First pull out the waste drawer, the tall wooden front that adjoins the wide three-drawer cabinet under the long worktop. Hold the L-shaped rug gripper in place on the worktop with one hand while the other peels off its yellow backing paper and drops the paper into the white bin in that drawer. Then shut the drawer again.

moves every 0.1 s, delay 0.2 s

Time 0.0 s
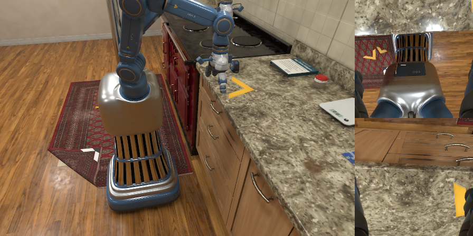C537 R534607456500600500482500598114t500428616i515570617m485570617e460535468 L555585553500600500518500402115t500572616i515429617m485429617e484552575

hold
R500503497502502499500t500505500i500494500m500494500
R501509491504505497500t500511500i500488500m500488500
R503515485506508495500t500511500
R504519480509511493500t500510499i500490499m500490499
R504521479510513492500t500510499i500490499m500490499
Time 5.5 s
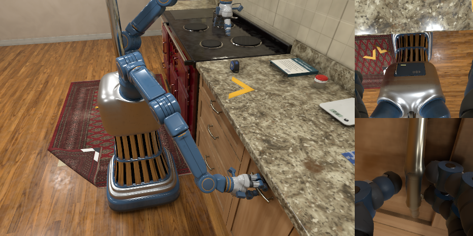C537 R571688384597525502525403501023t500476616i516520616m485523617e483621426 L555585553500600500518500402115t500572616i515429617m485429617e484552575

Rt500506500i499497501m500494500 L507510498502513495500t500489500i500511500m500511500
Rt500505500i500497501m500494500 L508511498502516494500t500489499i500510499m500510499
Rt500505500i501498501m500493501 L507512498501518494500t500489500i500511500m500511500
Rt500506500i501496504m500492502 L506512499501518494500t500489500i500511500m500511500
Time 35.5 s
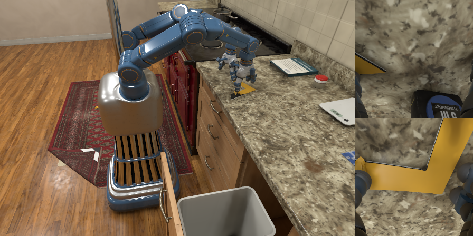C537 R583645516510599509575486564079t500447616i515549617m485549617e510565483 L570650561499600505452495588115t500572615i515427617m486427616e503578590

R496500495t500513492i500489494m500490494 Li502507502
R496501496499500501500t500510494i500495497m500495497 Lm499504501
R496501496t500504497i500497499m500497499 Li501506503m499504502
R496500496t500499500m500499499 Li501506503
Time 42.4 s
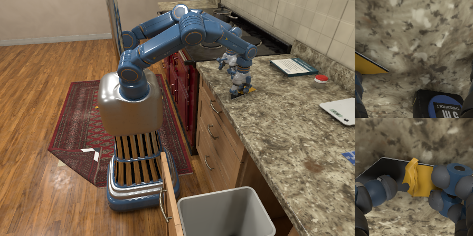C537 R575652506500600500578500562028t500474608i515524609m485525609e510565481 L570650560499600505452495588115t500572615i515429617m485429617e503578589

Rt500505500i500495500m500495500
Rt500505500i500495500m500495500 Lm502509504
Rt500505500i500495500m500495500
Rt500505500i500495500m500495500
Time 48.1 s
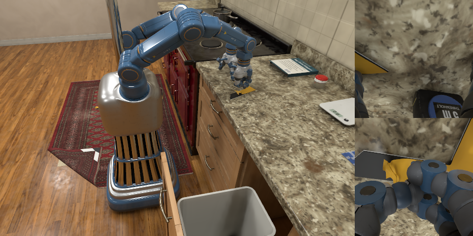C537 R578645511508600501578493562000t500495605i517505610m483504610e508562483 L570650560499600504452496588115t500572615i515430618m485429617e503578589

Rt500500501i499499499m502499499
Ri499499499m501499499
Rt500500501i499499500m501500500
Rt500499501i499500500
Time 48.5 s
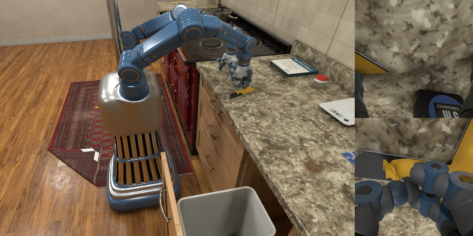C537 R578645511508600501578493562000t500494607i516506610m484505610e508562483 L570650560499600504452496588115t500572615i515429617m485429617e503578589

hold
hold
hold
Lm500512504
Li500500501
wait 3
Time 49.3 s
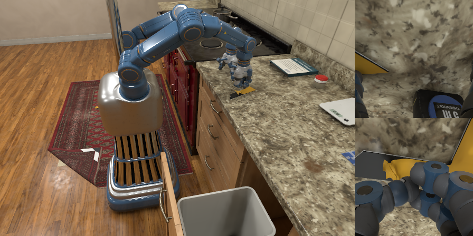C537 R578645511508600501578493562000t500493607i516506611m484506611e508562483 L570650560499600505452495588115t500572615i515429617m485429617e503578589

Li501500500
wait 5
Li501500499
Lm499513504
hold
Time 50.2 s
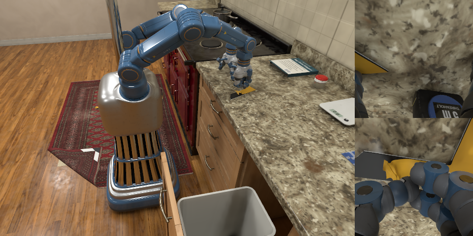C537 R578645511508600501578493562000t500493607i516506611m484506611e508562483 L570650560499600504452496588115t500572615i515430618m485429617e503579589

hold
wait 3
Li500500501m499512505
hold
hold
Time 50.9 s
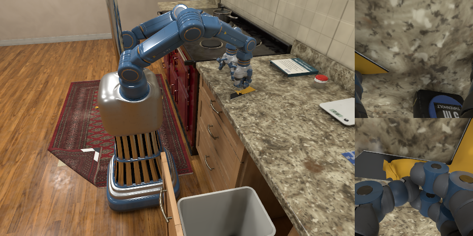C537 R578645511508600501578493562000t500493607i516506611m484506611e508562483 L571650560499600505452495588115t500572615i515429617m485429617e503579589

Li500501501
Lm499513505
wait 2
R500501499
R499501498t500495501i499504500m501504500 Li501500499
R499500497501501501500t500483503i499516503m501517503 Lm499512504
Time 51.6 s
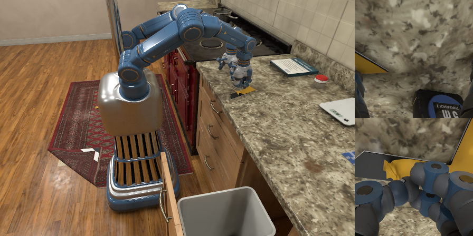C537 R578645511508600501578493562000t500493607i516506611m484506611e508562483 L570650560499600504452496588115t500572615i515430618m485430618e503578589

R499500498t500476501i499523500m501523500
R499501498t500476501i500522500m500522500
R499501498t500483499
R499500498501501500500i500512498m500511498
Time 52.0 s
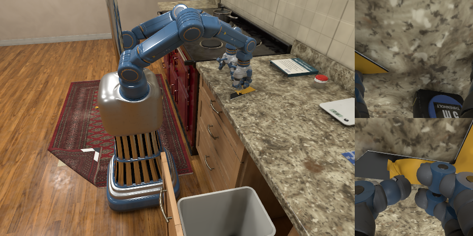C537 R577645510507600502579493561018t500478609i515519612m485519612e507562482 L570650560499600504452496588115t500572615i515429617m485430618e503578589

R498500498i500507498
R498500498t500498499 Li501501501
R499500498500500501500
R499500498501501501500
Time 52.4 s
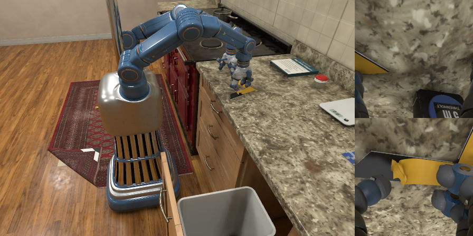C537 R576645509507600503579493560043t500466609i515532610m485531610e506561481 L570650560499600505452496588115t500572615i515429617m485430618e503578589

R498501498m500501500 Lm499511504
R498501497
R499501497500500501500
R499500498501501501500
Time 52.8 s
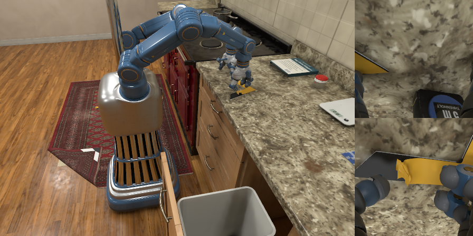C537 R575645508507600503580493560045t500465608i515533609m485533609e506560480 L570650560499600505452496588115t500572615i515429617m485430618e503578589

R499501499
R499506499 Li500501501m499511503
R500511500
R502513500
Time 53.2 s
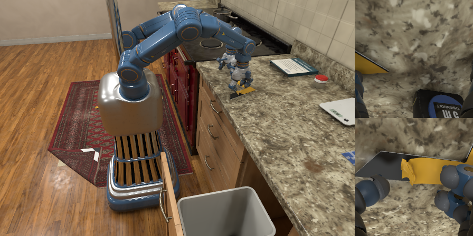C537 R575645507506600504580493559045t500465608i515533609m485533609e506561479 L570650560499600504452496588115t500572615i515429617m485430617e503578589

R503511501
R503509501 Lm499511504
R504506502
R506503504
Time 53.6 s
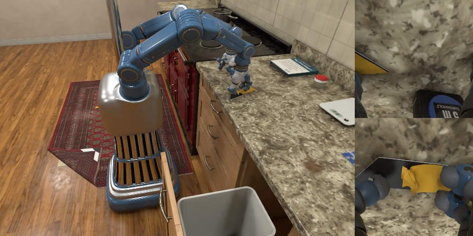C537 R575650507506600504580493559045t500465608i515533609m485533609e508563479 L570650560498600504452495588115t500572615i515429618m485430617e503579589

R508501505
R509501506 Li501502500m500511505
R508501506
R508501506
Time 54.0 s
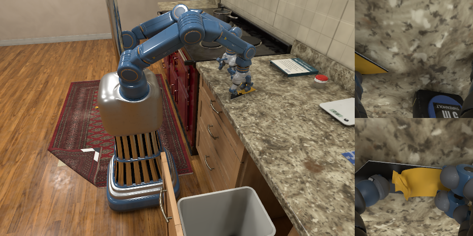C537 R578651509506600504580493559045t500465608i515533609m485533609e510565481 L570650560498600504452495588115t500572615i515429618m485429617e503579589

R509501506
R509501506
R509501506
R509501506
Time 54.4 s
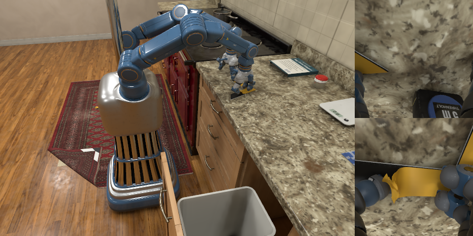C537 R581651511506600504580493559045t500465608i515533609m485533609e512568484 L570650560499600504452496588115t500572615i515429617m485430618e503578589

R508502505
R506501503 Lm499510503
Li500502501m499509503
Rt500500501
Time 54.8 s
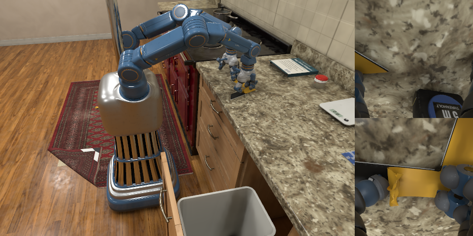C537 R584651514506600504580493559045t500465608i515533609m485533609e514570486 L570650560499600505452496588115t500572615i516429617m485430618e503578589

hold
Rt500502500i500498500m500497500
R500502500499500501500t500505500i500495500m500495500
R500502499499500502500t500505500
R500502499499500502500t500505500i500495500m500495500
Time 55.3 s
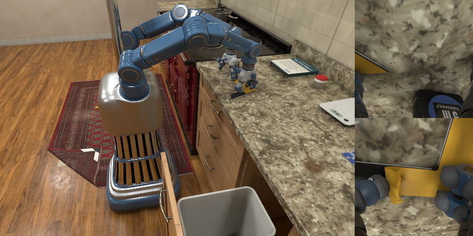C537 R584651514505600504581494559043t500466608i515532609m485532609e514570486 L570650560499600505452495588115t500572615i515429617m485430617e503578589

R500502499499500502500t500505500i500495500m500495500 Li500503502
R500501500499500501500t500505500i500495500m500495500 Lm499509503
R500501500499500501500t500505500i500495500m500495500
R499501499499500501500t500505500i500495500m500495500 Lm500508503
